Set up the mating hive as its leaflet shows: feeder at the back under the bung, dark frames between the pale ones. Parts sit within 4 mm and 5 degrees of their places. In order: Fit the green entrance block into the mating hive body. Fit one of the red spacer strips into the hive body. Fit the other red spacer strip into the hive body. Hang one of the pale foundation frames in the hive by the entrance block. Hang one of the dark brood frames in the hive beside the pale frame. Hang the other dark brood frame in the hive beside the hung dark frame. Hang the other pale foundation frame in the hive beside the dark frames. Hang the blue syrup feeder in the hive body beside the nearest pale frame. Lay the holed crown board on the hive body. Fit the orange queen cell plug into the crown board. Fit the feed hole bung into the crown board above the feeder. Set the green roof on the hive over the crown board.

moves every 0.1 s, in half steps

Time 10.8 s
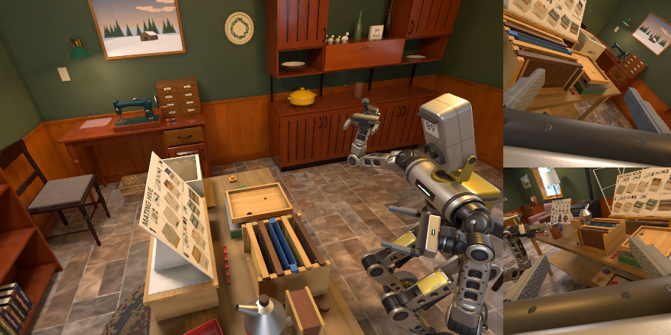C530 R614623531443507418418499557110e642691584 L594645402415507552545461580110e650712366

hold
R500498500 L500498500
R500490500e500490500 L500490500e500490500
R500480500e500480500 L500480500e501480502
R500472500e499472498 L500472500e501472502
R500464500e500464500 L500466500e500464500
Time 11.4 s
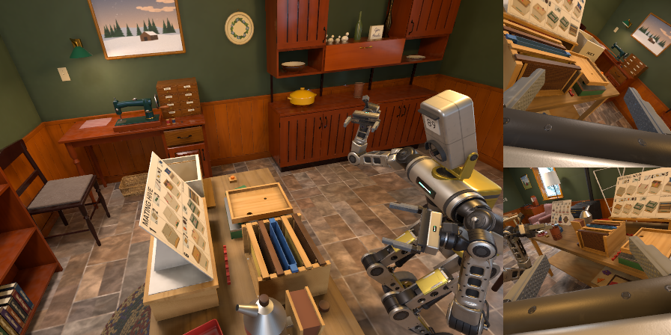C530 R614619531443507418418499557110e642687584 L594641403415507552545461580110e650708366

R500456500e502456503 L500456500e498456497
R500448500e502448506 L500448500e494448492
R500452500e501452504 L500452500e496452495
R500460500e500460500 L500460500e500460500
R500462500e499462498 L500462500e501462502
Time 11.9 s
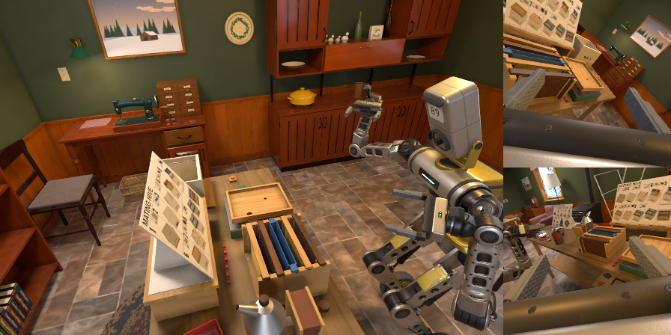C530 R614607531443507418418499557110e642674585 L594628403415507552545461580110e650695365

R500460500e500460500 L500458500e500460500
R500458500e500458500 L500456500e500458500
R500458500e500458500 L500458500e500458500
R500460500e500460500 L500460500e501460502
R500458500e500458500 L500460500e500460500
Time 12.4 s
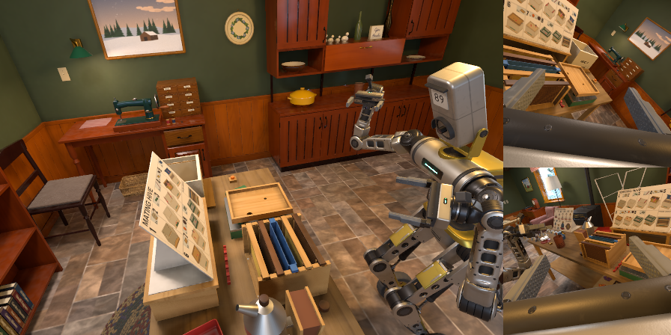C530 R614595531443507418418499557110e642663585 L594617403415507552545461580110e649684365

R500460500e500460500 L500460500e500460500
R500462500e499462498 L500462500e501462502
R500460500e500460500 L500460500e501460502
R500458500e500458500 L500458500e500458500
R500460500e499460498 L500460500e500460500
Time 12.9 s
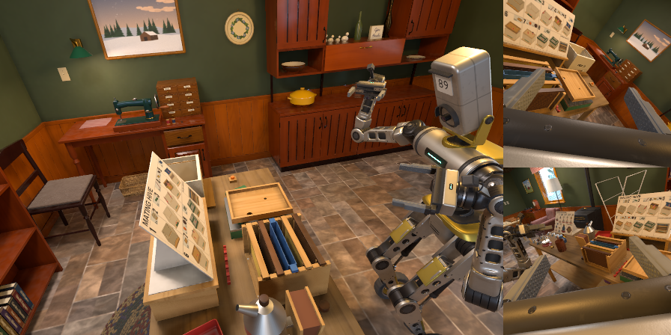C530 R614584531443507418418499557110e642652585 L594606403415507552545461580110e650673365

R500462500e500462500 L500460500e500460500
R500460500e500462500 L500460500e500460500
R500460500e500460500 L500460500e501462502
R500458500e500458500 L500458500e500458500
R500460500e500460500 L500458500e500458500
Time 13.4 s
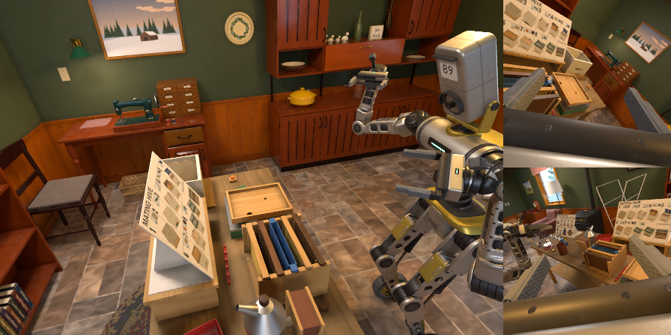C530 R614573531443507418418499557110e642641585 L594595403415507552545461580110e650662365

R500460500e500460500 L500460500e501460502
R500460500e499460498 L500460500e501460502
R500462500e498462497 L500462500e502464503
R500470500e498470494 L500470500e506470508
R500480500e499480496 L500480500e505480506
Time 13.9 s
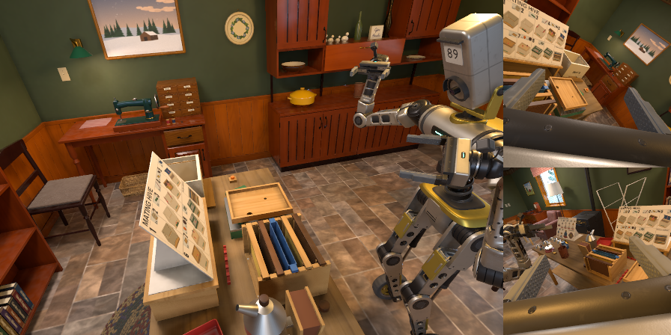C530 R614563531443507418418499557110e642631584 L594585403415507552545461580110e650652366

R500488500e499488498 L500490500e502490503
L500496500
hold
hold
hold
B502500500
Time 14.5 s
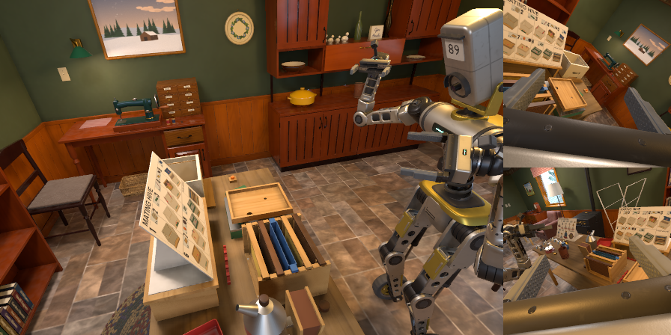C530 R614562531443507418418499557110e642629584 L594583403415507552545461580110e650650366

B510500500
B520500500
B531500500
B541500500
B549500500
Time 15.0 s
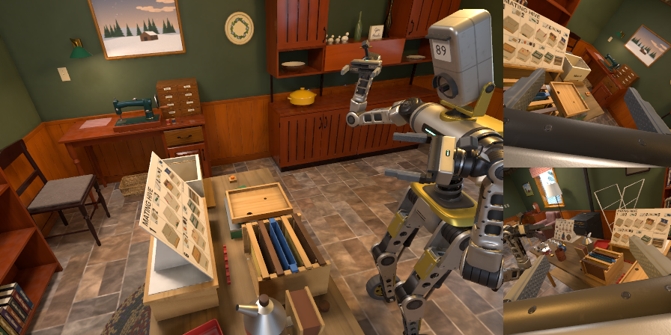C530 R602562530443507418418499557110e629629583 L581583402415507552545461580110e638650366

B555500500
B560500500
B565500500
B567500500
B567500500
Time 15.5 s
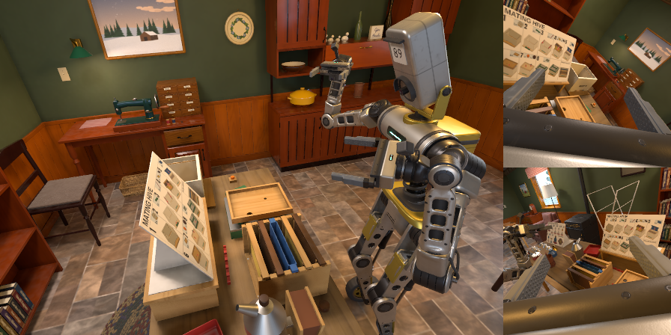C530 R568562528443507418418499557110e596629582 L548583400415507552545461580110e604650364

B565500500
B562500499
B557500499
B550500500
B543500500
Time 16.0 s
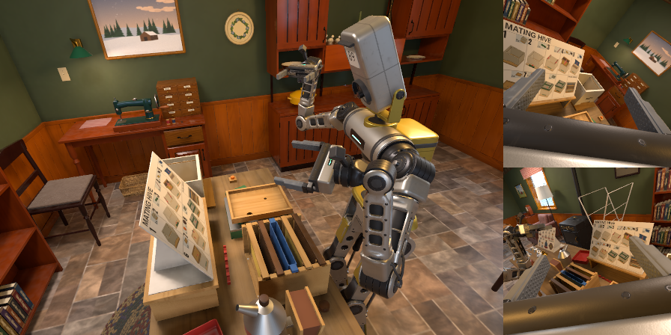C530 R535562527443507418418499557110e563629580 L514583399415507552545461580110e572650363

B534500500
B524500500
B514500500
hold
hold
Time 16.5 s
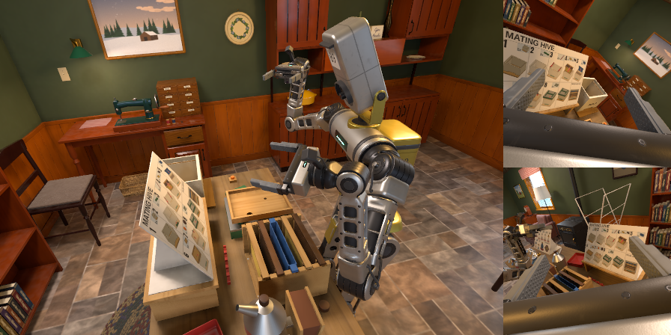C530 R524562526443507418418499557110e552629580 L503583398415507552545461580110e560650362

hold
hold
hold
R490522503502500499500
R481548504505502496493
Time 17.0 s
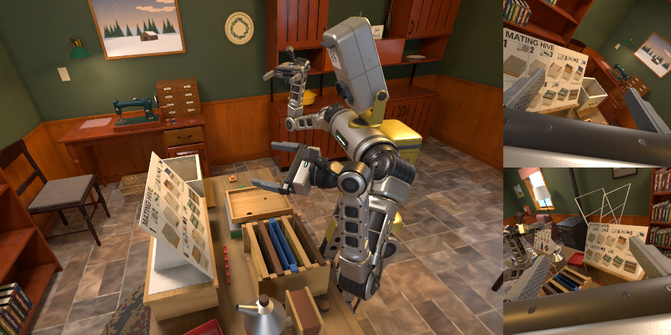C530 R524563526443508418418499557110e552631579 L504583398415507552545461580110e560650362

R469572505513504488500
R463586507521504482490
R466586508527506480500
R469578508529508479496
R473570510532508479500e537488527
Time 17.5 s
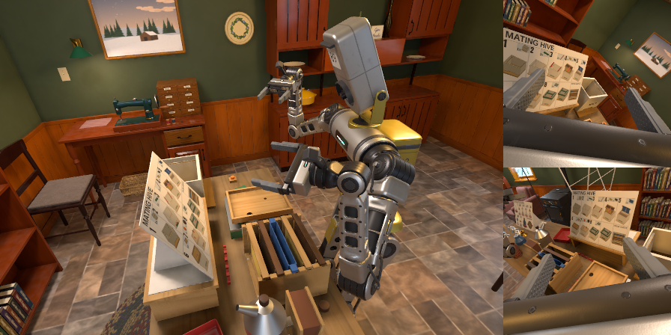C530 R515584528442532425421500561094e556638577 L503583398415507552545461580110e560650362

R474568509532508479496e544478533
R475566510530510480500e534478527
R475566510531510482497
R475568510531510482500
R474570512531510482495
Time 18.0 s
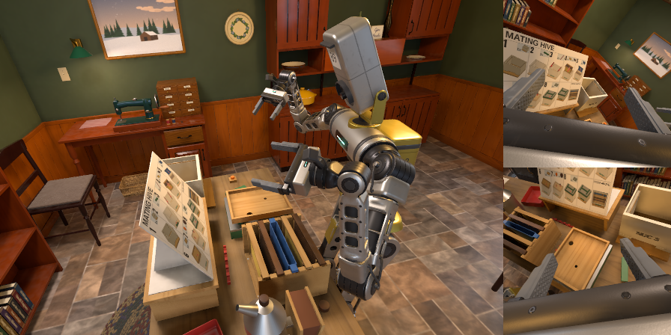C530 R508603531445562444426495567087e565632584 L503583398415507552545461580110e560650362

R471574511530512483500
R468582514530512483494
R463592514527514483500
R461596514524514485495
R459598512516512488500e501516494
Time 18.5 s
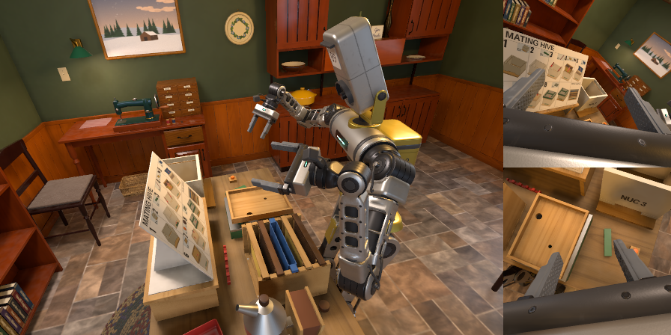C530 R498627534452582469432488573071e568628587 L503583398415507552545461580110e560650362

R458598511507510490495
R458600506500508493500
R458598506495508494497
R459598505491508494500
R459598505491508494500
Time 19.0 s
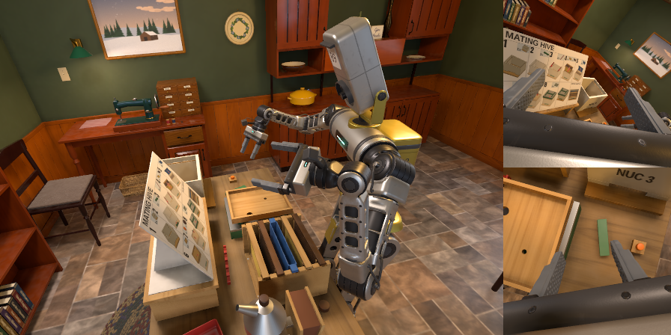C530 R487654537457586473437493578063e569637583 L503583398415507552545461580110e560650362

R459600505491508491500e493544470
R459598505493508490500e485544466
R460600507499508488500e480538465
R461600508505508489500
R464598509507510490500
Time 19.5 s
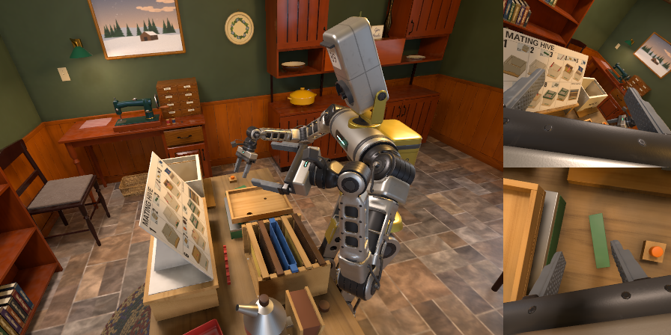C530 R477682538463589473443501582063e564647574 L503583398415507552545461580110e560650362

R469594508510510490500
R476576505
R484552502503502498500
R491524501
R497506500
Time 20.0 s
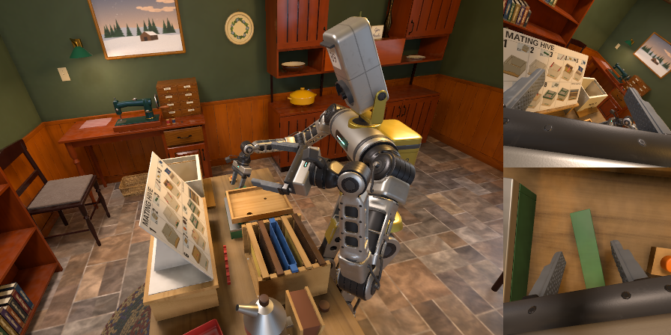C530 R471699540467592479446500584063e559652568 L503583398415507552545461580110e560650362

hold
hold
R500512500498502501500
R500524500
R500528500
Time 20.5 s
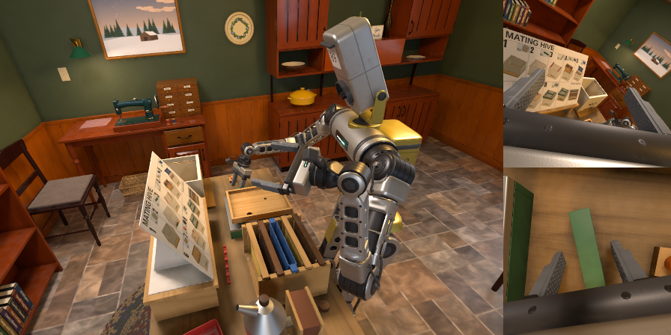C530 R471702540467592479447500585063e560652567 L503583398415507552545461580110e560650362

R500524500
R500516500
hold
hold
R502500499500500500460
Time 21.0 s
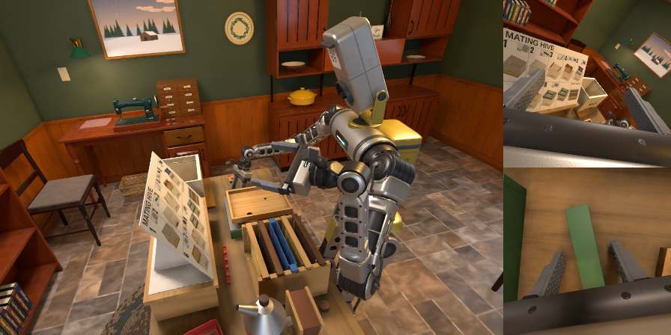C530 R471705540467592479447500585063e560653567 L503583398415507552545461580110e560650362

R502500499500500500460
R500500500500500500460
R500500500500500500469
hold
hold
R500482500
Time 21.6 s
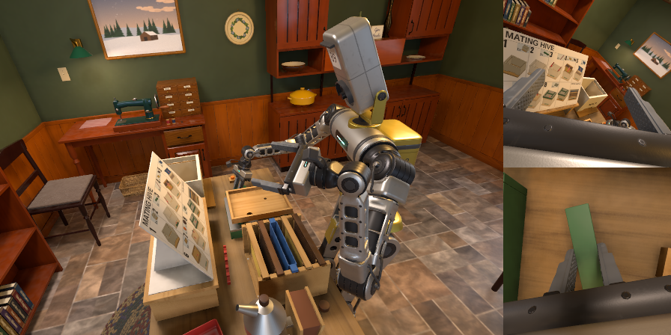C530 R471705540467592479447500585029e560653567 L503583398415507552545461580110e560650362

R498464501
R496456501498508501500e501496504
R496456501498516504500
R496460501498524507500
R492462503498532507500
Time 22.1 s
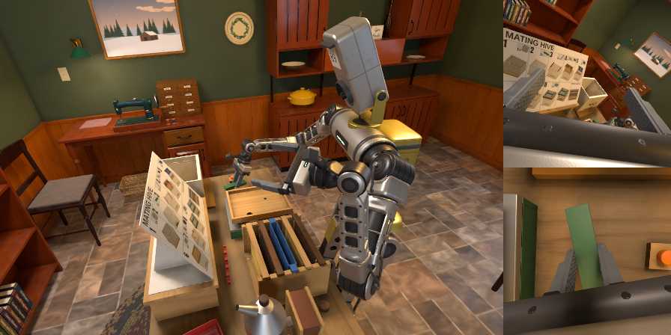C530 R470695540462591482457500590029e561652568 L503583398415507552545461580110e560650362

R492466503496536508500
R490466503495536511500
R488466501495536511500
R486466501496536508500
R482468503493536508500
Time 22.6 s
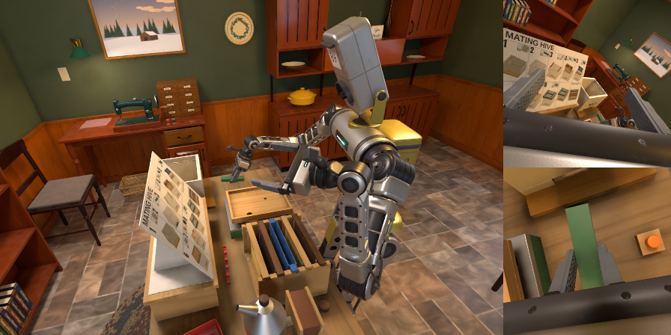C530 R468685540450586493489501599029e562654567 L503583398415507552545461580110e560650362

R480472503493536508500
R476476500494536509500e483516470
R470480500493536510500e480516465
R468488501491536509500e477508472
R466494500490536507500e473496487
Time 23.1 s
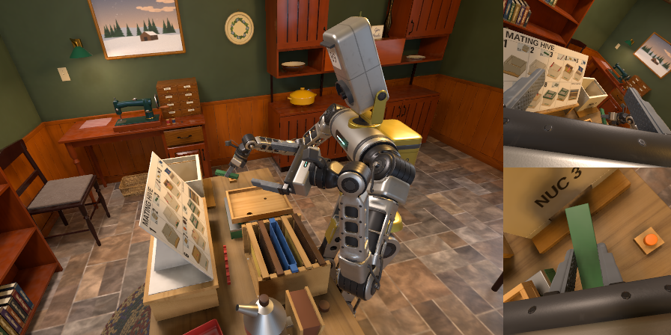C530 R460679541443582506523509597029e557657559 L503583398415507552545461580110e560650362

R466500500489534508500e473486497
R466504500489534508500e474484502
R468508501489534508500e473482500
R469510498489534508500e473484497
R470512500486534508500e474484494
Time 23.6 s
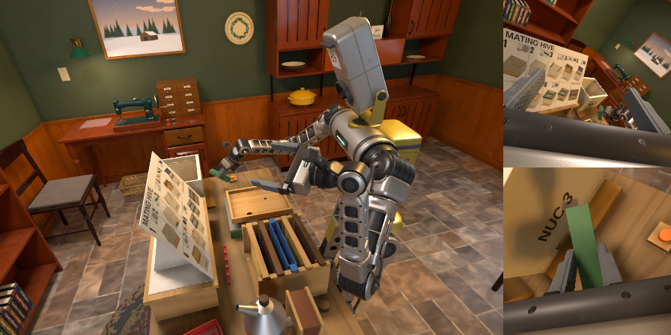C530 R451681541441579516552522583029e549653559 L503583398415507552545461580110e560650362

R470516500486534508500e472484493
R473518500486534508500e472482493
R473520497485534506500e473484490
R474520499483534507500e472484488
R474522499483532507500e472482488
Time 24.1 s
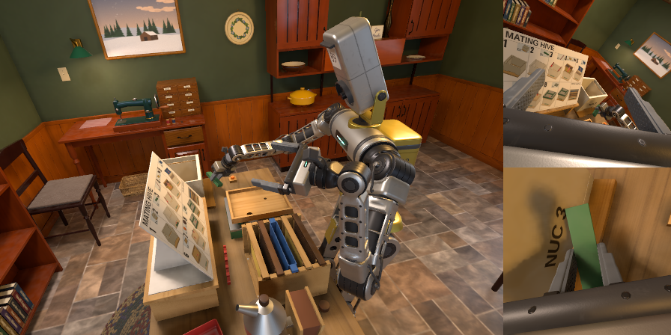C530 R444686541442578524573536558029e541649556 L503583398415507552545461580110e560650362

R477524499482532506500e473482487
R479524498482532506500e474484484
R482526499482532506500e477488482
R484526499482530506500e480490483
R490522500486524505500e485492486
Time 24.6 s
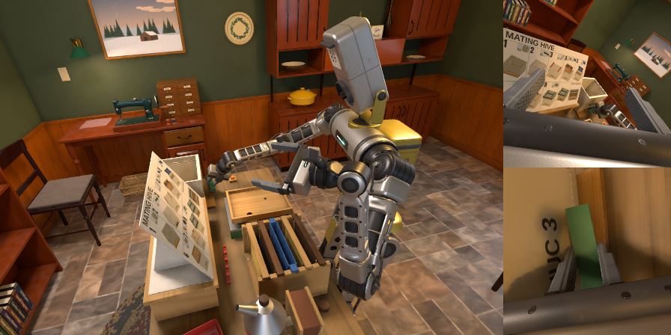C530 R438693541446579528584547527029e535645552 L503583398415507552545461580110e560650362

R493516498491516504500e490496490
R497508500496508501500
hold
hold
hold
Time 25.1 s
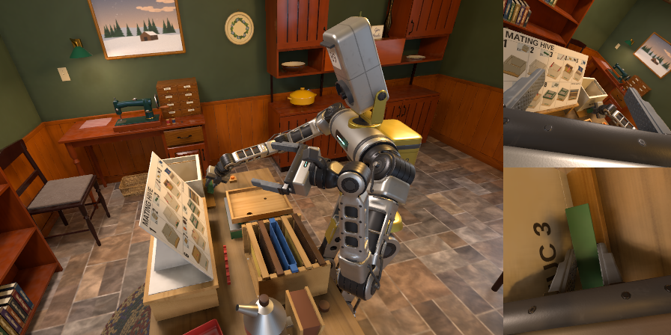C530 R437695540447580529585550519029e533644550 L503583398415507552545461580110e560650362

R500506500
R500514500e500498503
R500516500e501494504
R501514502498500501500e499494506
R503514500e501496504
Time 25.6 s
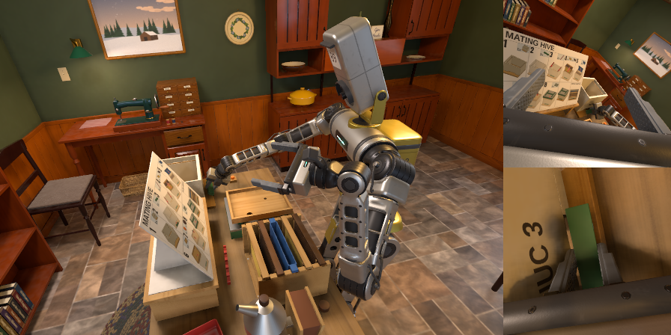C530 R437698540447580528585550519029e533643551 L503583398415507552545461580110e560650362

R501514502e500498503
R500508500500498500500e498498501
hold
hold
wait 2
R500500500500500500511
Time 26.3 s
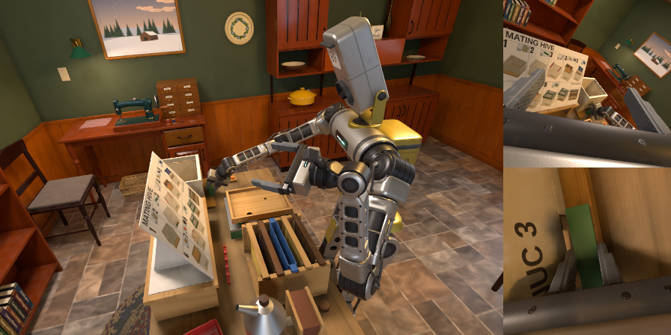C530 R437700540446580528584550519029e533643551 L503583398415507552545461580110e560650362

hold
hold
hold
R502498499
R511484495e503492518
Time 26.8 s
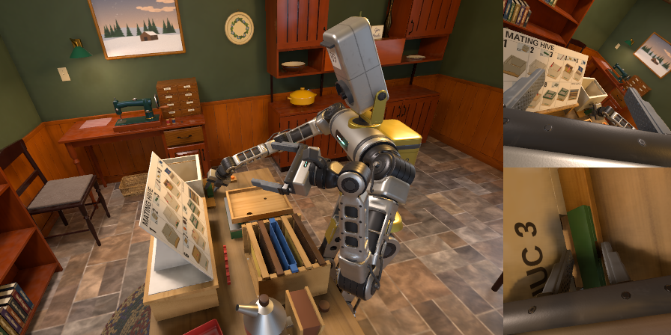C530 R437700540446580528584550519040e533643551 L503583398415507552545461580110e560650362

R522468489e506482532
R525464490503494500500e509482533
R523470491506488498504
R516482495509478499500
R510490500513470498503
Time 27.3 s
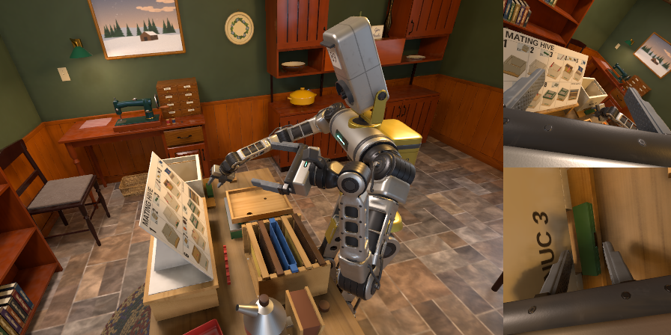C530 R443692538444579526582549529044e536639559 L503583398415507552545461580110e560650362

R507496502515466497500
R504496502513466498500
R502498503513466498500
R502500503515466497505
R502502503515466497500
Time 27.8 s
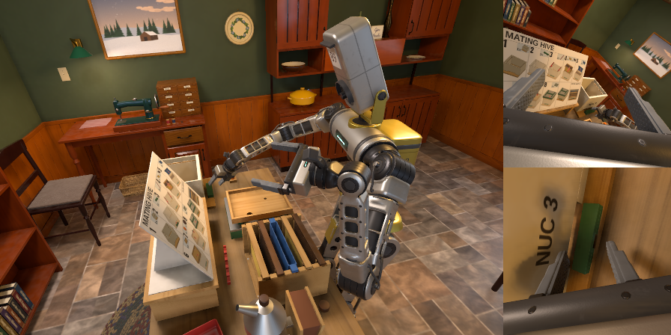C530 R444691539439577518569541560052e539636565 L503583398415507552545461580110e560650362

R502502503513464498500
R502504506513464498500
R504504505515466497505
R504504505515466497500
R502504503513466498503
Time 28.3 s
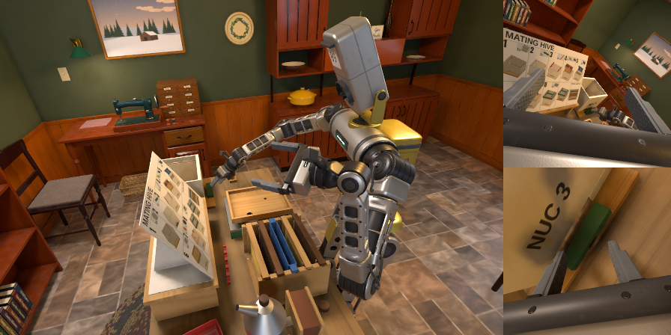C530 R445692540437577508546529584057e541633570 L503583398415507552545461580110e560650362

R502502506514466499500
R501504504513466498500
R502504503515466497500
R504504505515466497505
R504506505513466498500
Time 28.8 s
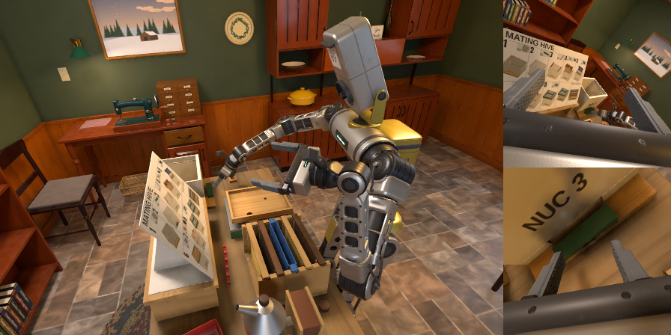C530 R446693541438578498516516597065e542630573 L503583398415507552545461580110e560650362

R504508505513466498503e499482508
R504508505515466497500
R501510504515466497500
R498516504513468498500
R497522502512474499500
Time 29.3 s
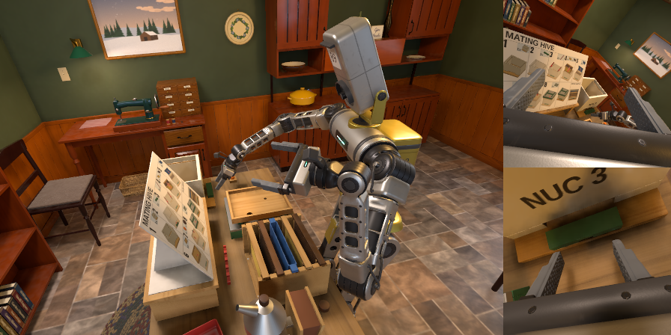C530 R446696542442581489485503599068e541627573 L503583398415507552545461580110e560650362

R494528499507486500500
R492530499502496499503
R493520498
R497506500500500500500
hold
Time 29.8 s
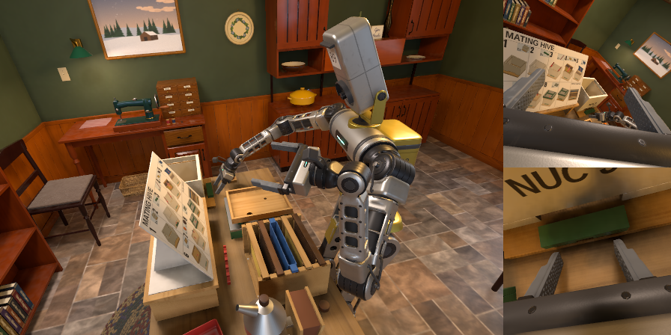C530 R444702542443581488479500598071e539629570 L503583398415507552545461580110e560650362

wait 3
R497500500
R494498499
R490498497
R488498497
R488498497500498503500
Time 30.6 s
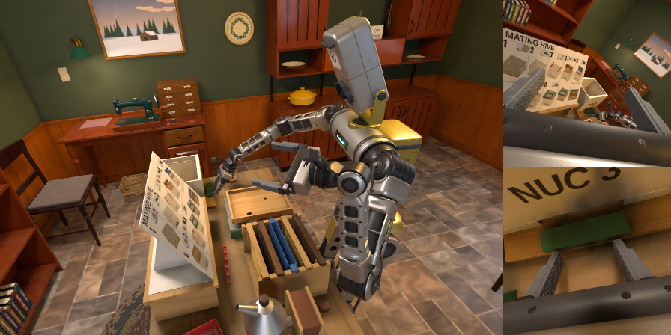C530 R443701542443581488479500598071e538629569 L503583398415507552545461580110e560650362

R489498498
R489500498500500500500
R488500497
R488500497
R489500498
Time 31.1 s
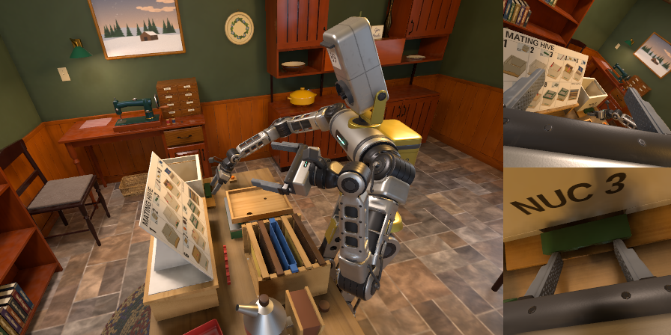C530 R439701541442581487479500598071e536630566 L503583398415507552545461580110e560650362

R489500498
R489500498
R489500498
R489500498
R490500497
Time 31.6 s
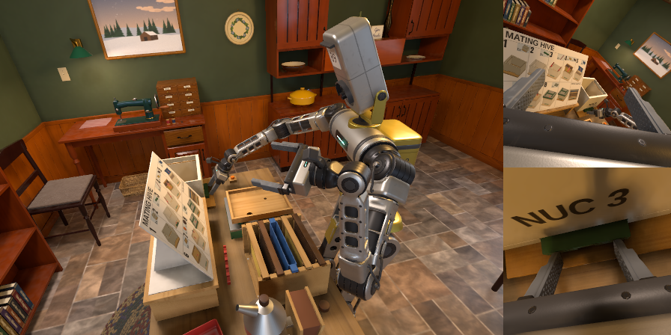C530 R436701540442581487478500598071e533631563 L503583398415507552545461580110e560650362

R490500497
R493500498
hold
R498500501
hold
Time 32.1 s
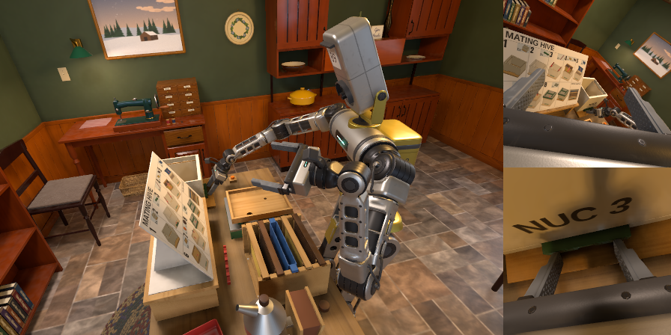C530 R435701540442581487478500598071e532631562 L503583398415507552545461580110e560650362

hold
R520488503
R539470506499502498500
R546446506498504497500
R541424495495506494500
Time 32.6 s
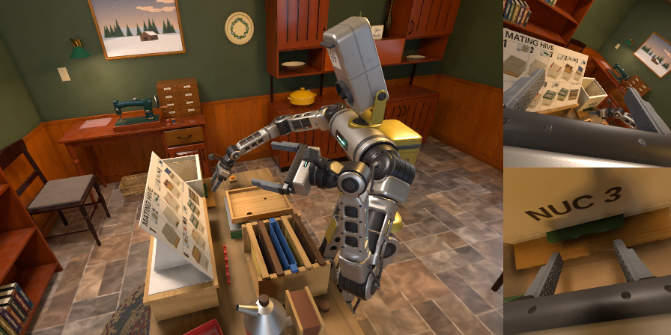C530 R441695541443581488480501598071e537627570 L503583398415507552545461580110e560650362

R534414472492516489500
R531416448485524483497
R534422431484528482500e487468499
R541432423484528482500
R547440419486528481500
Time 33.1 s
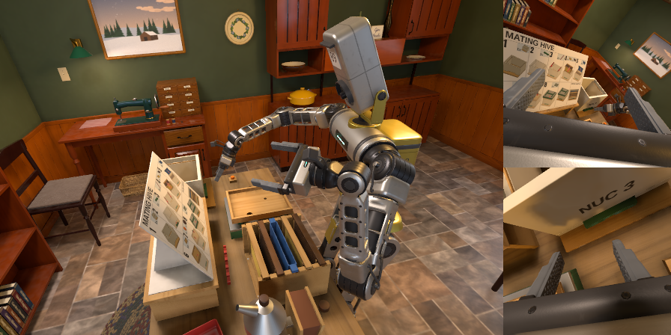C530 R451673527452587489502514599068e538618573 L503583398415507552545461580110e560650362

R550446416486530481497
R552450412485530483500
R558456413487530485500
R561462414485530486500
R564468414485528486497
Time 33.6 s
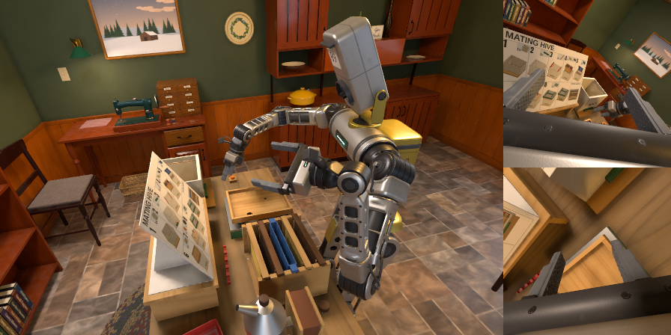C530 R466661504461592489532524592065e531616568 L503583398415507552545461580110e560650362

R566474415485528486500e473494470
R569480415485530486500e472498466
R575490416484530485500
R577498419484530485500
R579508422485530483500
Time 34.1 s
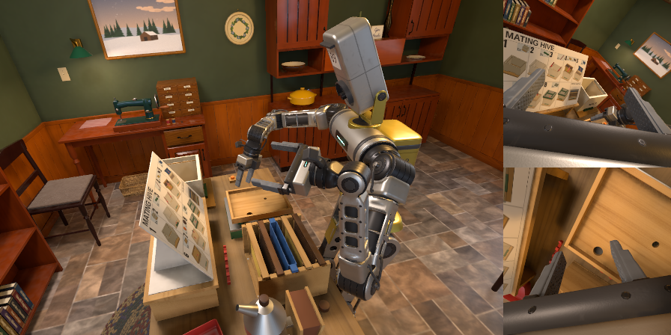C530 R486656482470594485559531575062e524618557 L503583398415507552545461580110e560650362

R580520427486530481497
R579534432489530478497
R576548437491530477500
R568562448494530478500
R561572458495530476500
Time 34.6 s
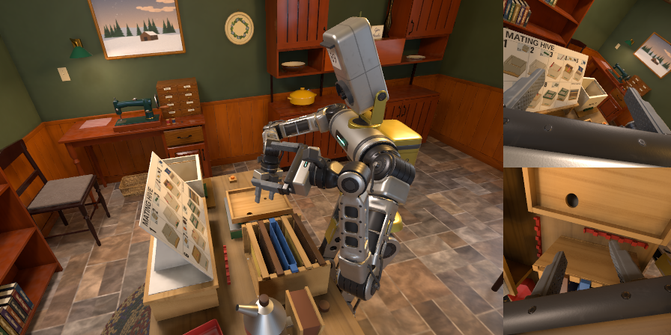C530 R507667464484597483582523552059e521628544 L503583398415507552545461580110e560650362

R550584466495530476500
R541594475496530478500
R533598484499530478500
R525594487499528478500e525544490
R516576491498522484500
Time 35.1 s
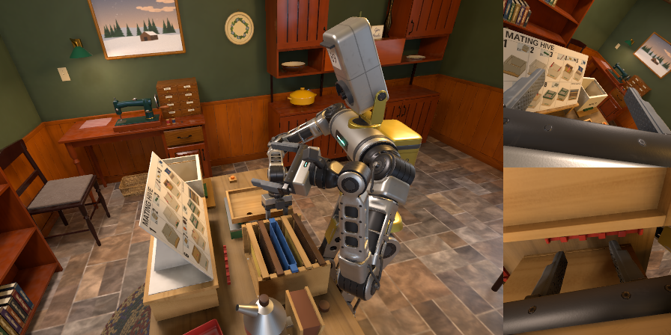C530 R517692457500599483596504526059e527643538 L503583398415507552545461580110e560650362

R511554495499516488500
R506526498
R502508499
hold
R500500500
hold
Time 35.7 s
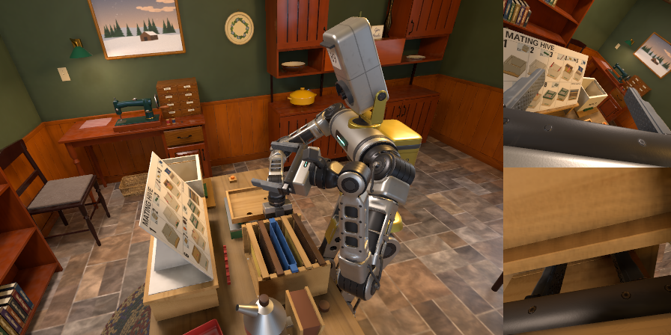C530 R519699457504598482598500519059e529646537 L503583398415507552545461580110e560650362

R500510503498502501500
R500522503
R500528503
R500524500
R500514500
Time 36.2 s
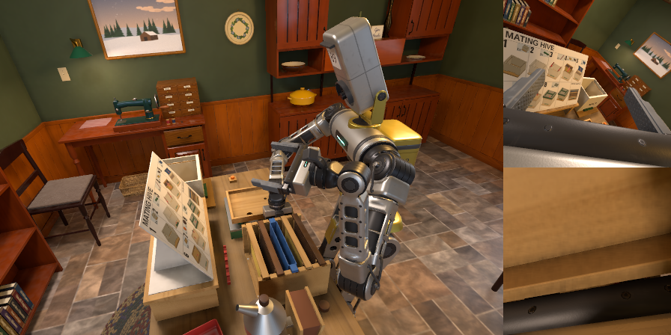C530 R519704457503598482598500518059e531648538 L503583398415507552545461580110e560650362

hold
hold
R500500500500500500460
R500500500500500500460
R500500500500500500460
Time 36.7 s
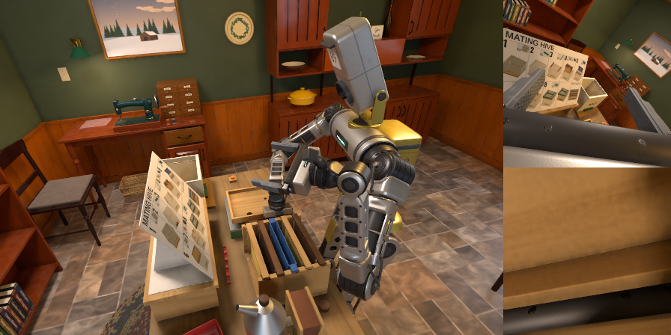C530 R519705457503598482598500518047e531648538 L503583398415507552545461580110e560650362

R500500500500500500490
R500500500500500500490
R500500500500500500490
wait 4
R499482498
R499460498
R495434504
R491416511
